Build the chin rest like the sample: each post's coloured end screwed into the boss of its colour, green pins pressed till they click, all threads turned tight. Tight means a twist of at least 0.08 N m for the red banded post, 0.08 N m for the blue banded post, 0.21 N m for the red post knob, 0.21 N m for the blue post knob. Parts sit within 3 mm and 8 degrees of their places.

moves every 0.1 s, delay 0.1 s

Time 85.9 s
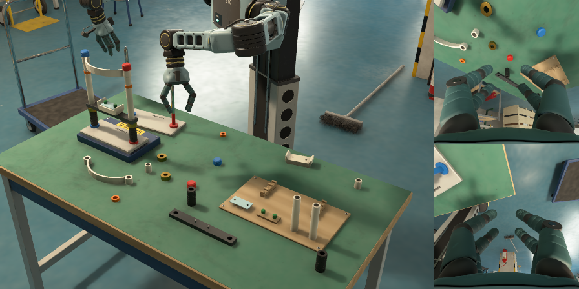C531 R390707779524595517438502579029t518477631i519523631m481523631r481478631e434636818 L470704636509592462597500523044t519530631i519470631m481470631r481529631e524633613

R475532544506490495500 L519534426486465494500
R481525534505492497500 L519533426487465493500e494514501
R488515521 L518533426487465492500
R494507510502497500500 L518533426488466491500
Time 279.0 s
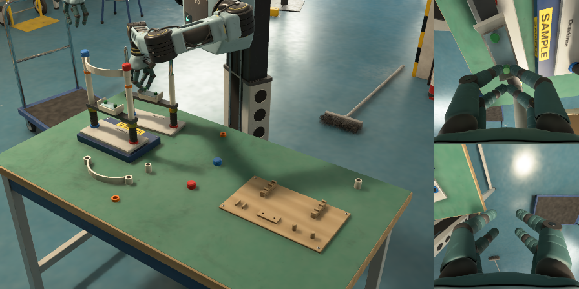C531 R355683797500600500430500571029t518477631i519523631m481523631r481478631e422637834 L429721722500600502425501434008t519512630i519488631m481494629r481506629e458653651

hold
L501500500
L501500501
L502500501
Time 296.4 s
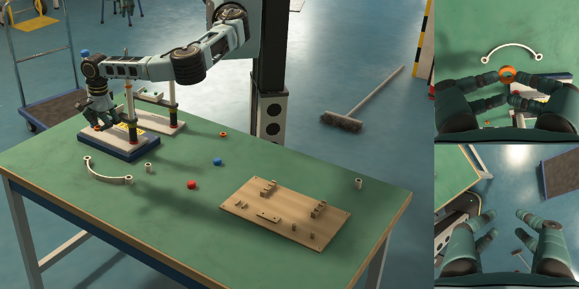C531 R401683830500600500459500591029t518477631i519523631m481523631r481478631e477637842 L408711627499600500425500566018t518518608i519483608m481493603r481508603e481648600

L480433548501511499500
L480434548501510499500
L481435549500510499500
L484438554500511500500
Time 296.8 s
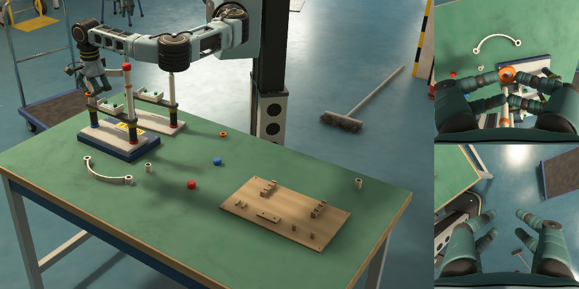C531 R401683830500600500459500591029t518477631i519523631m481523631r481478631e477637842 L401690643500600500433500574018t518518608i519483608m481493603r481508603e471641607

L489443560500511500500
L496453567500512500500
L504464572500512501500
L513478576500512501500
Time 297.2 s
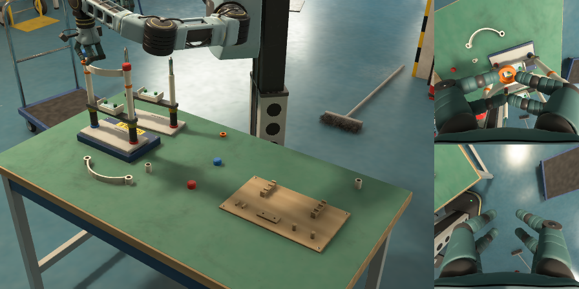C531 R401683830500600500459500591029t518477631i519523631m481523631r481478631e477637842 L398672663500600500443501582018t518518608i519483608m481493603r481508603e460633619

L520491578501511500500
L525501578501511500500
L529508578501510500500
L531511577501510500500
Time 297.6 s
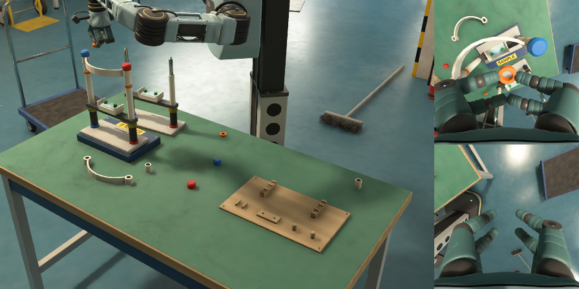C531 R401683830500600500459500591029t518477631i519523631m481523631r481478631e477637842 L404668689500600499454501589018t518518608i519483608m481493603r481508603e454630631

L532513577501510500500
L531514575501510500500
L530515573501510500500
L525518561501508500500
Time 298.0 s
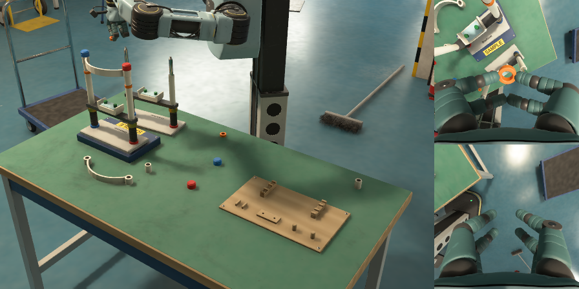C531 R401683830500600500459500591029t518477631i519523631m481523631r481478631e477637842 L414673715500600499465501594018t518518608i519483608m481493603r481508603e449631645

L518523543501505500500
L511523524501503500500
hold
L503507502
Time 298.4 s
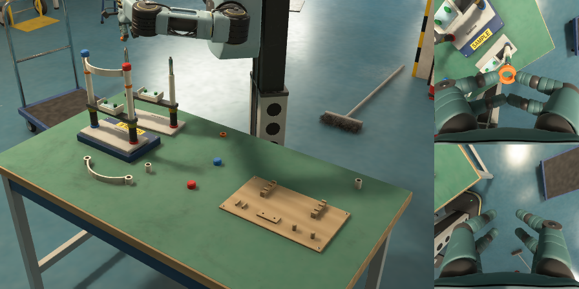C531 R401683830500600500459500591029t518477631i519523631m481523631r481478631e477637842 L420680729500600499471501596018t518518608i519483608m481493603r481508603e447633657

hold
hold
hold
hold
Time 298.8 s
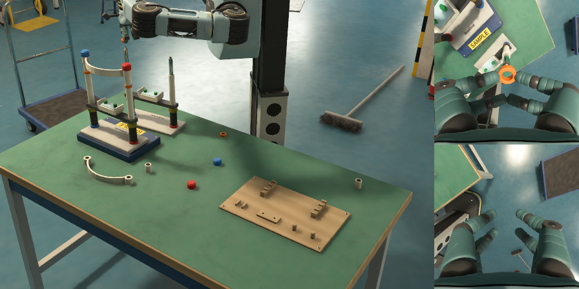C531 R401683830500600500459500591029t518477631i519523631m481523631r481478631e477637842 L420681729500600500471500596018t518518608i519483608m481493603r481508603e447634658

hold
L501500498
L501500497
hold
hold
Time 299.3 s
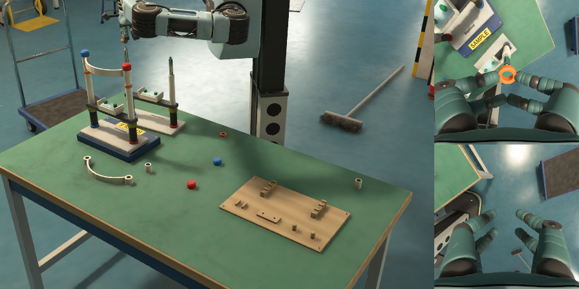C531 R401683830500600500459500591029t518477631i519523631m481523631r481478631e477637842 L420681729500600500471500596018t518518608i519483608m481493603r481508603e447634658

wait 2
L502501499
L502504499
L502506499
L502507499500500501500
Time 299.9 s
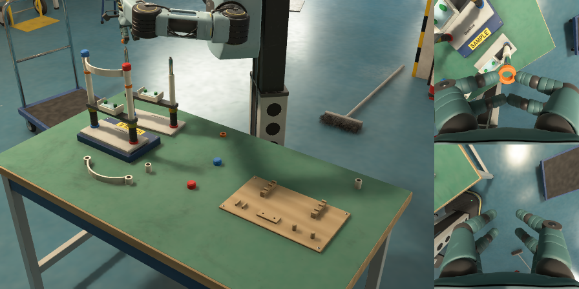C531 R401683830500600500459500591029t518477631i519523631m481523631r481478631e477637842 L420682729500600500471500596018t518518608i519483608m481493603r481508603e447635657

L502507500
L503507500
L503507499
L502507499
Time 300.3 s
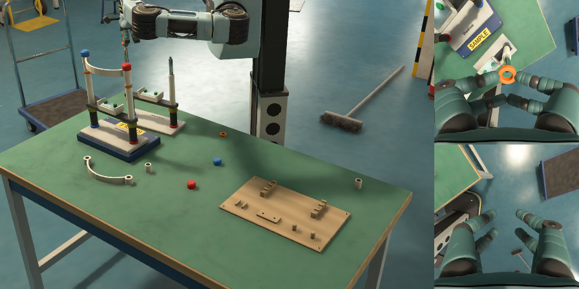C531 R401683830500600500459500591029t518477631i519523631m481523631r481478631e477637842 L420684729499600500471500596018t518518608i519483608m481493603r481508603e447636657

L501507499
L501507499
L501507499
L501507499
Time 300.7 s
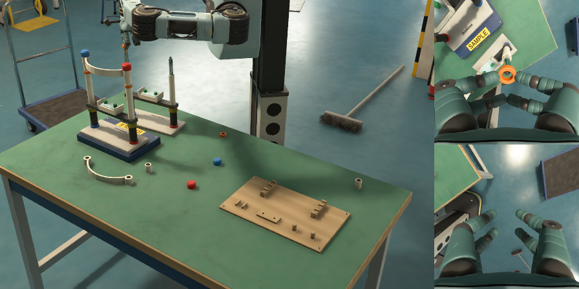C531 R401683830500600500459500591029t518477631i519523631m481523631r481478631e477637842 L420687729499600500471500596018t518518608i519483608m481493603r481508603e447637657

L501507499
L502507499
hold
hold
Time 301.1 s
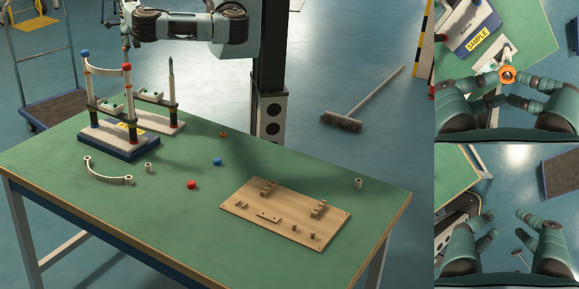C531 R401683830500600500459500591029t518477631i519523631m481523631r481478631e477637842 L420689729499600500471500596018t518518608i519483608m481493603r481508603e447638657

L501500499
hold
hold
L501510499
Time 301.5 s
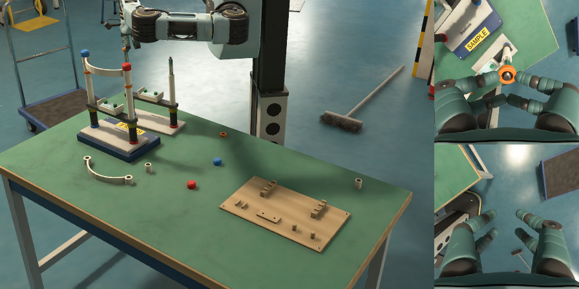C531 R401683830500600500459500591029t518477631i519523631m481523631r481478631e477637842 L420690729499600500471500596018t518518608i519483608m481493603r481508603e447638657

L501521499
L501529499
L502531499
L502527499
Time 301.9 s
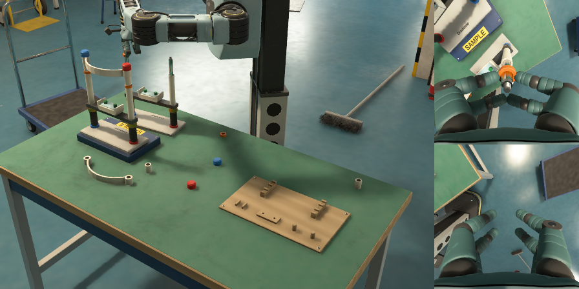C531 R401683830500600500459500591029t518477631i519523631m481523631r481478631e477637842 L420696729499600500471500596018t518518608i519483608m481493603r481508603e447641657

L502521499
L501513499i500511492
L501506499
hold
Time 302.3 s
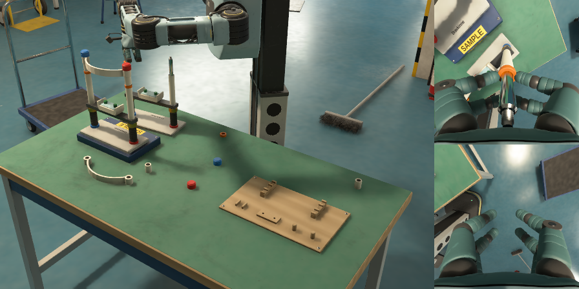C531 R401683830500600500459500591029t518477631i519523631m481523631r481478631e477637842 L420703729499600500471500596018t518518608i519483608m481493603r481508603e447644657

hold
hold
Lt500496499i500506497
L501500499t500500499i500500501
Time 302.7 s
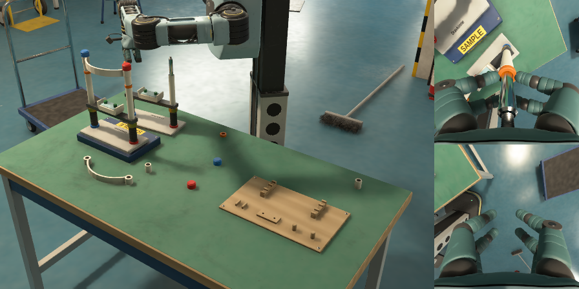C531 R401683830500600500459500591029t518477631i519523631m481523631r481478631e477637842 L420703729499600500471500596018t518518608i519483608m481493603r481508603e447644657

Lt500502500i500498500m500498500r500502500
Lt500504499i500496499m500496500r500504500
Lt500508503i500492501m500486504r500513504
L502498499t500508504i500491503m500485506r500514506
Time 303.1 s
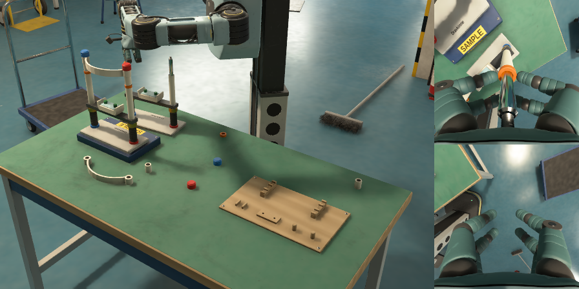C531 R401683830500600500459500591029t518477631i519523631m481523631r481478631e477637842 L420703729499600500471500596025t518521608i519480608m481490603r481510603e447645657

L502485499t500504502i500495502m500487506r500513506
L502470499m500492504r500508504
L501455499m500495502r500505502
L502447498
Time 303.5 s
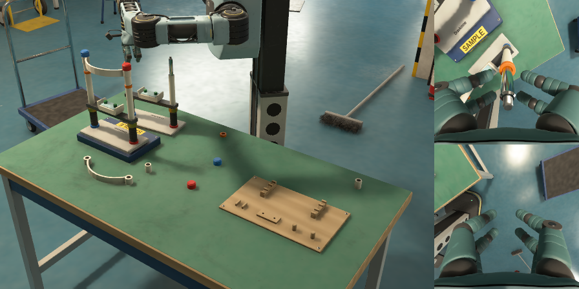C531 R401683830500600500459500591029t518477631i519523631m481523631r481478631e477637842 L420698729499600500471500596036t518527611i519474611m481476610r481524610e447643656

L504443491500501500500
L508444481500503500500
L516453461500505500500
L522464441500508500500
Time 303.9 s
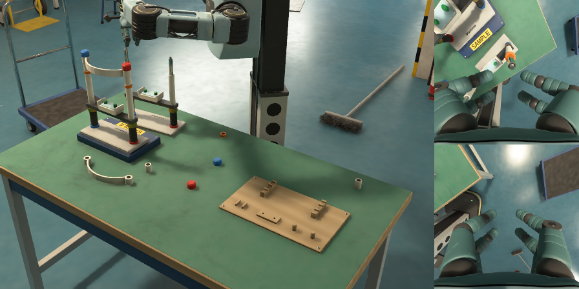C531 R401683830500600500459500591029t518477631i519523631m481523631r481478631e477637842 L421680726499600500473499596036t518526611i519474611m481474610r481526610e447635654

L527475427500510500500
L529482421499511499500e527496428
L531493419499511499500
L531502420499511499500
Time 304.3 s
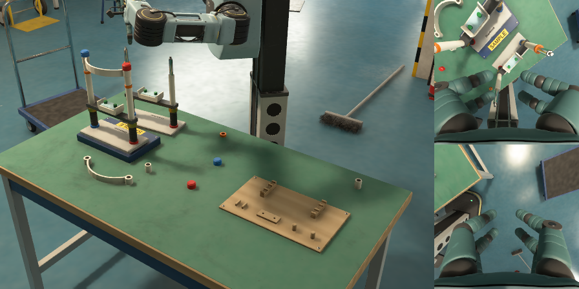C531 R401682830500600500459500591029t518477631i519523631m481523631r481478631e477637842 L429671703498600501483498599036t518526611i519474611m481474610r481526610e452632634

L531513420499511498500
L529521421499511498500
L528528424499511498500
L527530430499510499500
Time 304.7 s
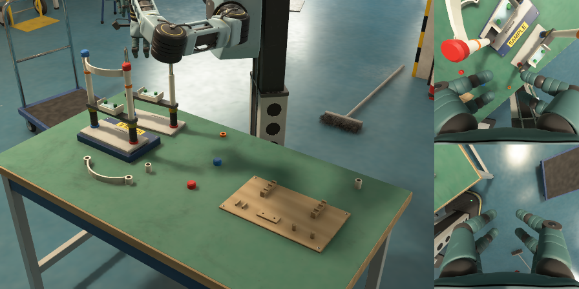C531 R401683830500600500459500591029t518477631i519523631m481523631r481478631e477637842 L438675677498600501495498600036t518526611i519474611m481474610r481526610e467635611

L523528441499509499500
L519522455499507499500
L512514472
L506507486
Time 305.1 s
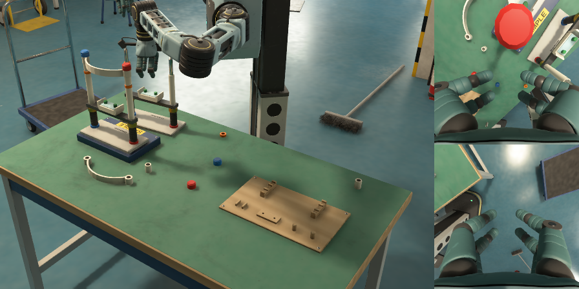C531 R402682830500600500459500591029t518477631i519523631m481523631r481478631e477637842 L445684659499600501505499600036t518526611i519474611m481474610r481526610e487640597

L503503495499501500500
hold
hold
hold
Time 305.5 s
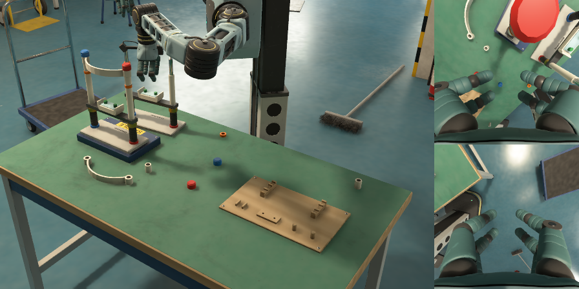C531 R401683830500600500459500591029t518477631i519523631m481523631r481478631e477637842 L445685657499600501506499600036t518526611i519474611m481474610r481526610e491641595

hold
B499499501
B494496506
B485489516
B474481527
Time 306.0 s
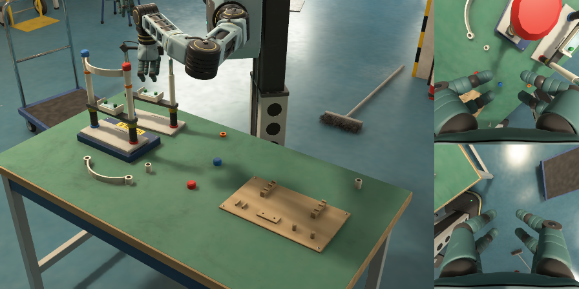C531 R401683830500600500458500591029t518477631i519523631m481523631r481478631e477637842 L446685656500600501506499600036t518526611i519474611m481474610r481526610e493641596

B465473537
B457467545
B452462551
B450461554
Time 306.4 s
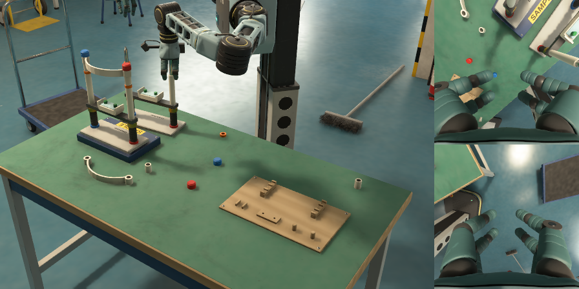C531 R403682829500600500449500586029t518477631i519523631m481523631r481478631e477637849 L466685661499600501495499600036t518526611i519474611m481474610r481526610e518641606

B451461554
B454463550
B459467545
L500500499 B466474537
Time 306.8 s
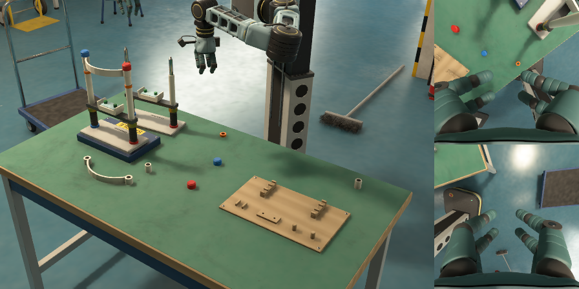C531 R406682829500600500436500577029t518477631i519523631m481523631r481478631e475637860 L494685673499600500480500598036t518526611i519474611m481474610r481526610e554641626

B474481527
B485489516
hold
hold
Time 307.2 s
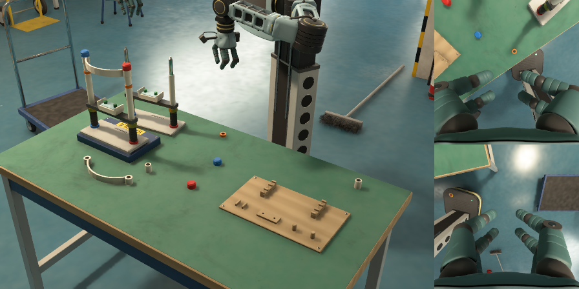C531 R407682829500600500430500571029t518477631i519523631m481523631r481478631e473637865 L509685682499600500471500596036t518526611i519474611m481474610r481526610e572641639

hold
hold
hold
hold
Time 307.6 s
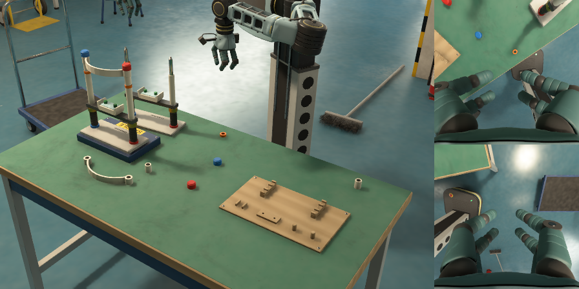C531 R406683828500600500430500571029t518477631i519523631m481523631r481478631e473637865 L507685680499600500471499596036t518526611i519474611m481474610r481526610e572641639

hold
hold
L501515502
L503531506
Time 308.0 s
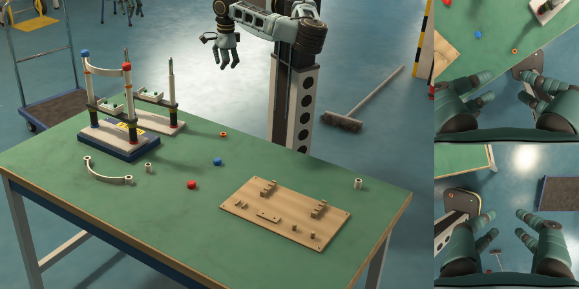C531 R407683828500600500430500571029t518477631i519523631m481523631r481478631e473637865 L508685681499600500471500596036t518526611i519474611m481474610r481526610e572641639

L505551511
L506565514
L506575516500500500500
L506579517
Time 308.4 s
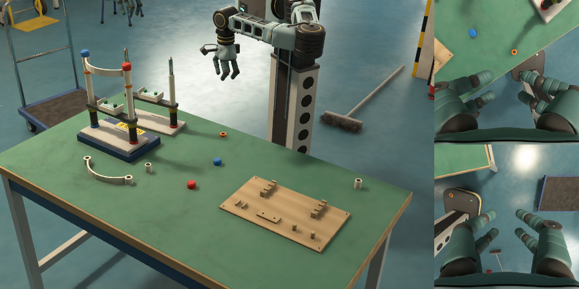C531 R407683828500600500430500571029t518477631i519523631m481523631r481478631e473637865 L509699683500600500471500596036t518526611i519474611m481474610r481526610e572646639

L506581517
L507582517e487531507
L507580516e486530508
L506576515
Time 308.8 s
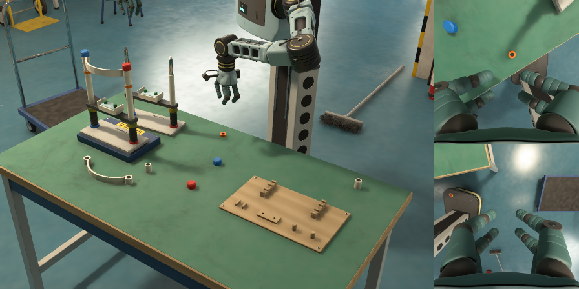C531 R406683828500600500430500571029t518477631i519523631m481523631r481478631e473637865 L510725689501600500471500596036t518526611i519474611m481474610r481526610e568656641

L505564511
L504550507
L503531503
hold
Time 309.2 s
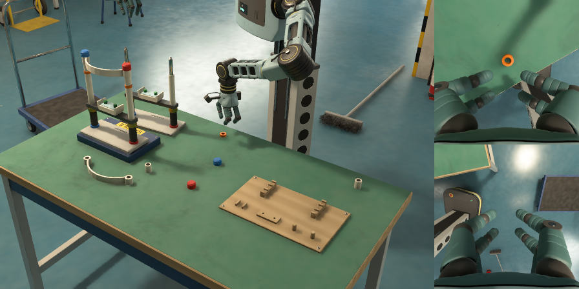C531 R406683828500600500430500571029t518477631i519523631m481523631r481478631e473637865 L512748693501600500471500596036t518526611i519474611m481474610r481526610e564665644

hold
hold
hold
L500511499
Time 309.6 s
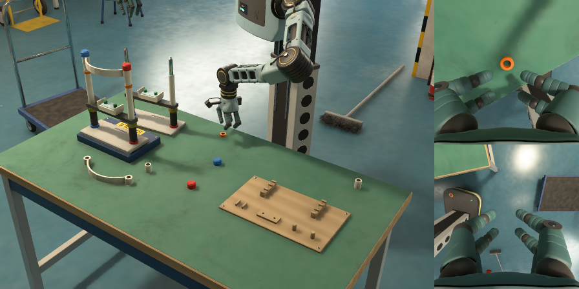C531 R407683828500600500430500571029t518477631i519523631m481523631r481478631e473637865 L512751693500600500471500596036t518526611i519474611m481474610r481526610e563666645

L500522500t500497499i500504499m500504499r500496499
L500529500t500498499i500501499m500501499r500499499
L500528500500500500500t500497499i500504498m500505498r500496498
L501520500t500501500i500499500m500500499r500500499
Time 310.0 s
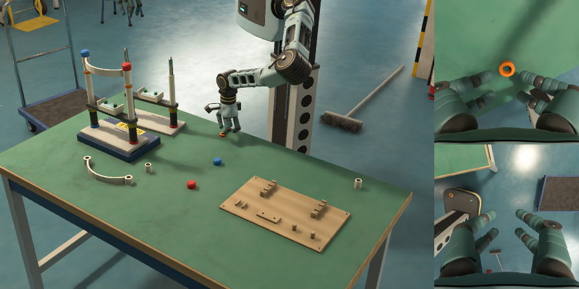C531 R406683828500600500430500571029t518477631i519523631m481523631r481478631e473637865 L512758693500600500471500596032t518525610i519476610m481476609r481524610e562669646

Lt500501500i500499500m500499500r500501500
hold
hold
Li500499500
hold
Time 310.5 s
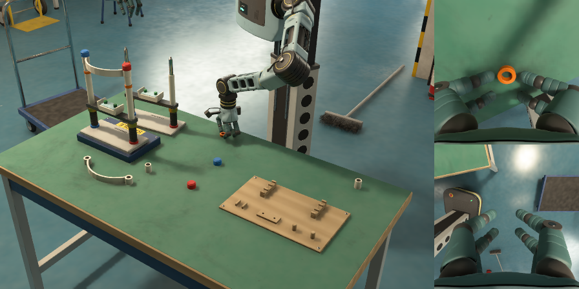C531 R407683828500600500430500571029t518477631i519523631m481523631r481478631e473637865 L511762693500600500471500596032t518524609i519476609m481476609r481524609e561671647

Lt500488500i500511500m500512500r500488500
L501502500t500497499i500505498m500505498r500495498
Lt500494496i500510495m500510495r500490495
Lt500493495i500513492m500511492r500489492
Li500511494m500510494r500490494
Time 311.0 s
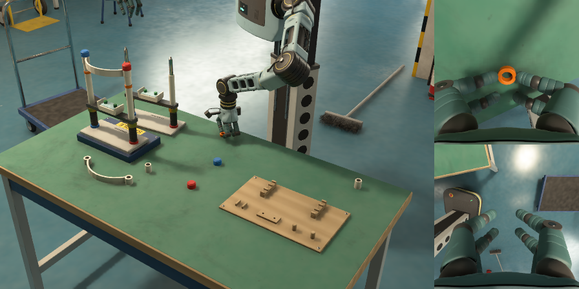C531 R407683828500600500430500571029t518477631i519523631m481523631r481478631e473637865 L511762693500600500471500596020t518519607i519482607m481484606r481516606e561671647

Lt500492497i500510495m500507497r500493497
Li500511495m500503500r500497500
Lm500501501r500499501
L501493499i500511494
L500480500
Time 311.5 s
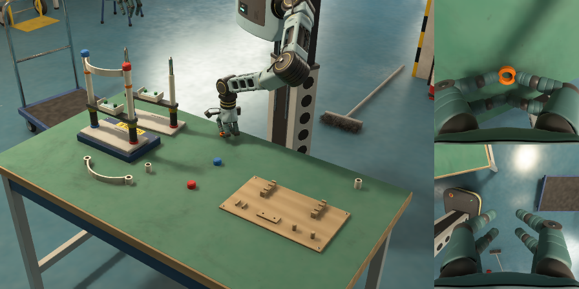C531 R407683828500600500430500571029t518477631i519523631m481523631r481478631e473637865 L511762693500600500471500596018t518518608i519483608m481493603r481508603e561671647

L494463501500502500500
L486447503500504500500
L478437504500507500500
L472432506500508500500e479475495
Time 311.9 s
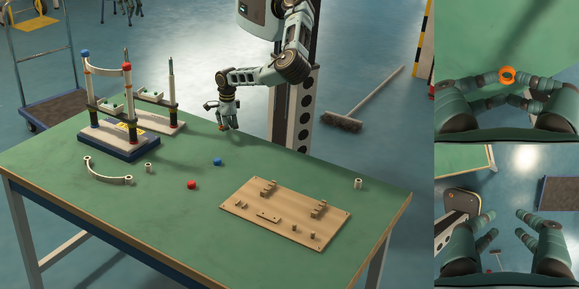C531 R407683828500600500430500571029t518477631i519523631m481523631r481478631e473637865 L510752694500600500473500596019t518517608i519483608m481492603r481508603e561668646

L468430506500509500500
L466428507500510499500
L465428507500510499500
L464429508500510499500
